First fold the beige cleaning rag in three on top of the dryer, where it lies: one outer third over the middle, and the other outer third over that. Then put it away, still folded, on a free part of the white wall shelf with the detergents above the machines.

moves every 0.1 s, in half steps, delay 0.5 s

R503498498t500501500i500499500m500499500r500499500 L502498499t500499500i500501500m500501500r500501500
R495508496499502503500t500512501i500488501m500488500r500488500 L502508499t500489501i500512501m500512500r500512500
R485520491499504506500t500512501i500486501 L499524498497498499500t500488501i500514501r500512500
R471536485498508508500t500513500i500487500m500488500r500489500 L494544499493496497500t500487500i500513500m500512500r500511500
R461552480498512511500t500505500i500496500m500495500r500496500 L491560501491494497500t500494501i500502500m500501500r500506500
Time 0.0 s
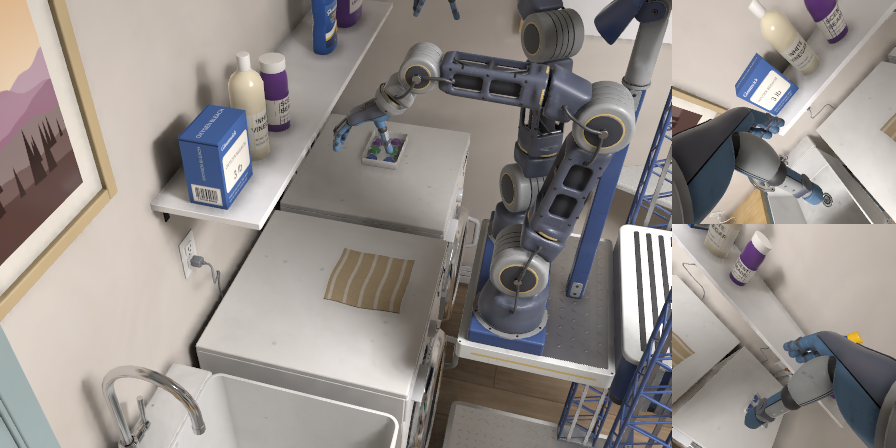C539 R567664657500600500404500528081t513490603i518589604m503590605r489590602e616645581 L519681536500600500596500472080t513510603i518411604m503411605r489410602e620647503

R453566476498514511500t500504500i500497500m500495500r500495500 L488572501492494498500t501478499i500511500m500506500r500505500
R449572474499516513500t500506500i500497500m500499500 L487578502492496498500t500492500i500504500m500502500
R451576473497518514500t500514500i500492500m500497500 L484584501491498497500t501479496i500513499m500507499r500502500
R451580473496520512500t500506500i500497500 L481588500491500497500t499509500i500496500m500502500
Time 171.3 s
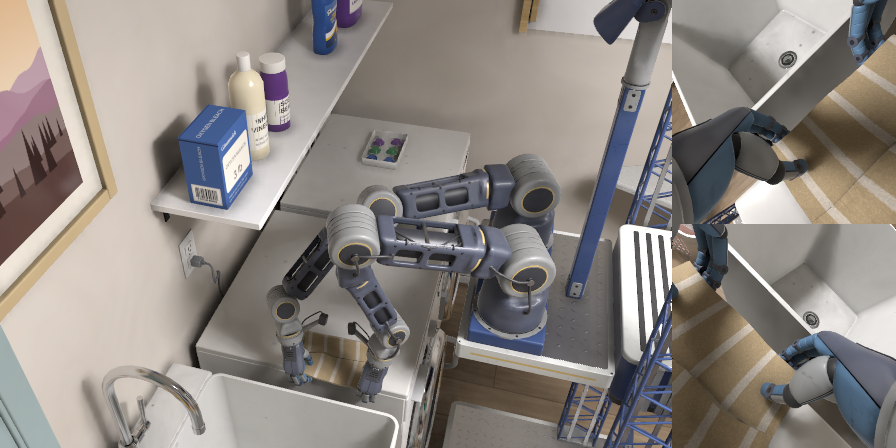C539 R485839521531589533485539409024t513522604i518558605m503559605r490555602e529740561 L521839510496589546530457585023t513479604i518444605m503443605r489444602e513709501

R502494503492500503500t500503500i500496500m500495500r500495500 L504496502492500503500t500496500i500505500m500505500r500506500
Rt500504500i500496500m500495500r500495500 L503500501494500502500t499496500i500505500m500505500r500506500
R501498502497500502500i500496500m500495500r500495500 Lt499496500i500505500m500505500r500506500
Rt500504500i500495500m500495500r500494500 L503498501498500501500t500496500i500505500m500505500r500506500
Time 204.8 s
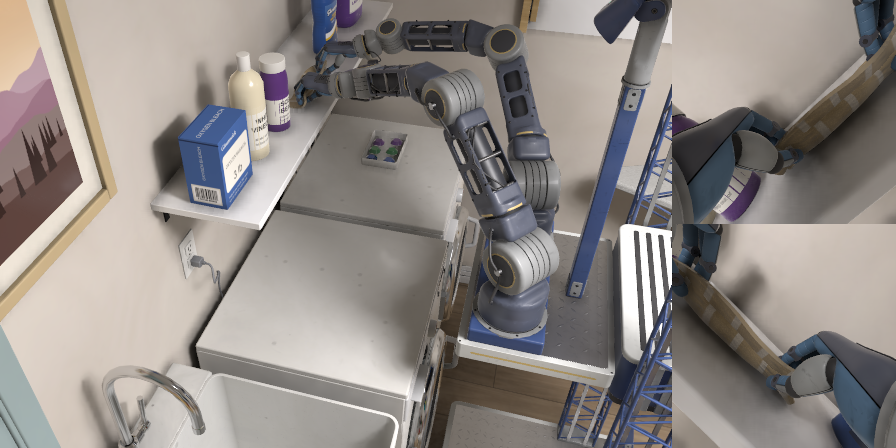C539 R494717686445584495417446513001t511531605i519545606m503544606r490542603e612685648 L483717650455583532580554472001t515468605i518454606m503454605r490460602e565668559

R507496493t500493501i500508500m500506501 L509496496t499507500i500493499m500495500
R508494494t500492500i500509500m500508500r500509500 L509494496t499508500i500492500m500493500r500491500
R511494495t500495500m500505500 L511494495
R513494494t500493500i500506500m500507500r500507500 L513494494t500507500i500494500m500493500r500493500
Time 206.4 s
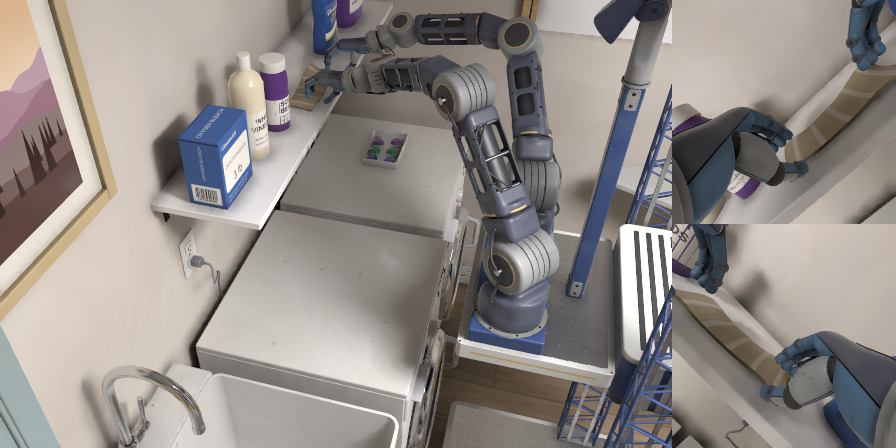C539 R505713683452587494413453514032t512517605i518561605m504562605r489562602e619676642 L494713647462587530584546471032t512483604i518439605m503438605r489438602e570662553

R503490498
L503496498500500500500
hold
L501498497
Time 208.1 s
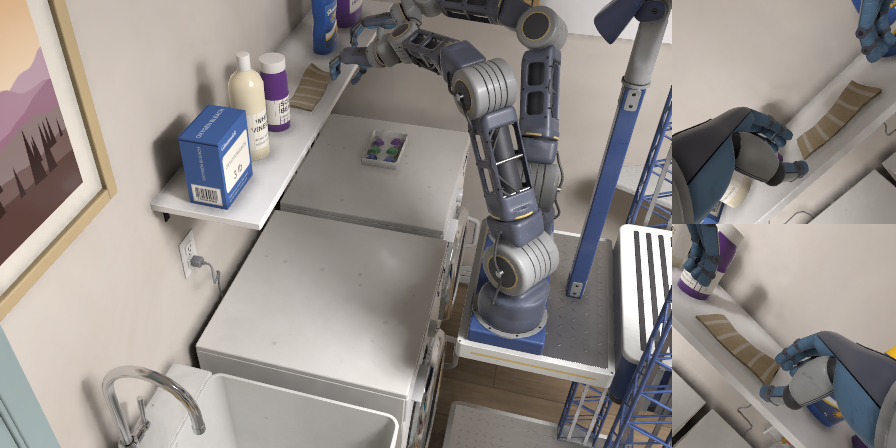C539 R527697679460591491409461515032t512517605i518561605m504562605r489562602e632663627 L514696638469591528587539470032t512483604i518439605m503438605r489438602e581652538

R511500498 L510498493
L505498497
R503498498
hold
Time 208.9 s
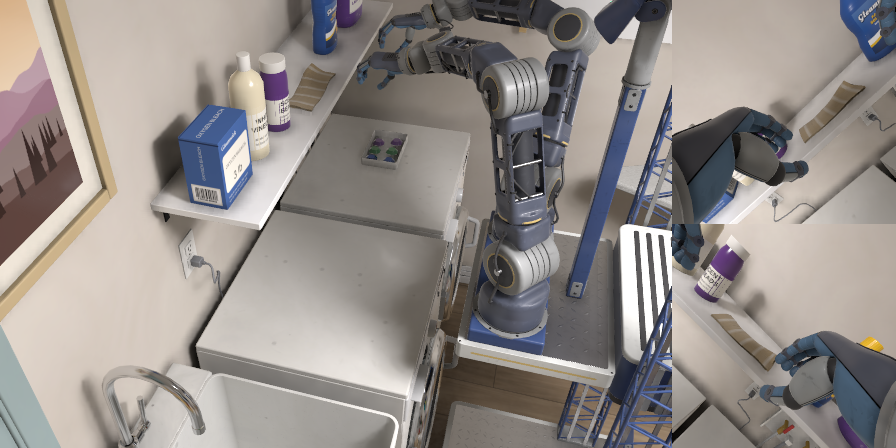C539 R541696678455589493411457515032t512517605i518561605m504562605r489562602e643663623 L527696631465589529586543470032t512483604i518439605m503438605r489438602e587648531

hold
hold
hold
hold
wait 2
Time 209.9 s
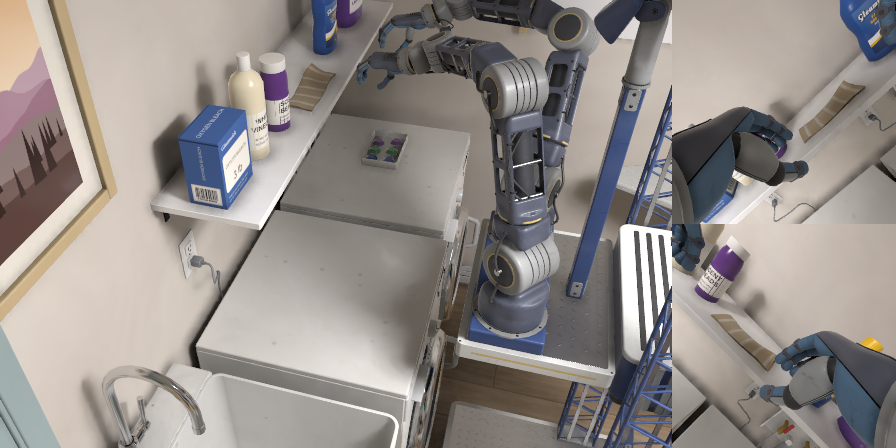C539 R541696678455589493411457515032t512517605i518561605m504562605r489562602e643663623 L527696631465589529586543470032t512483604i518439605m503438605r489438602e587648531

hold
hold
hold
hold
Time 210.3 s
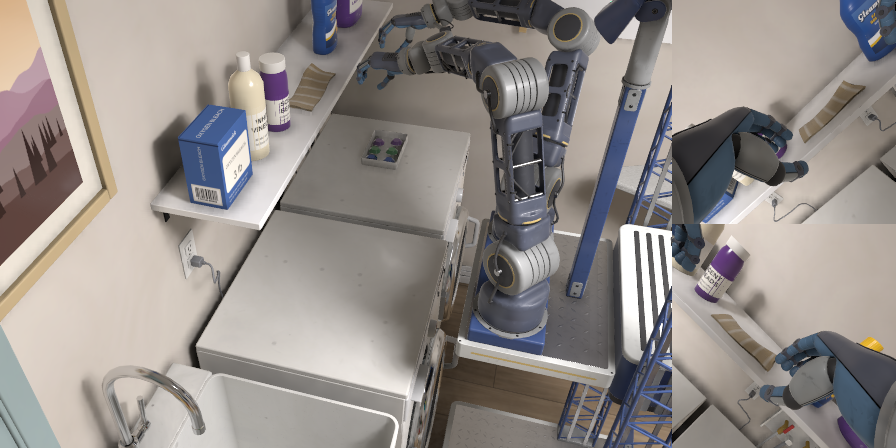C539 R541696678455589493411457515032t512517605i518561605m504562605r489562602e643663623 L527696631465589529586543470032t512483604i518439605m503438605r489438602e587648531

done
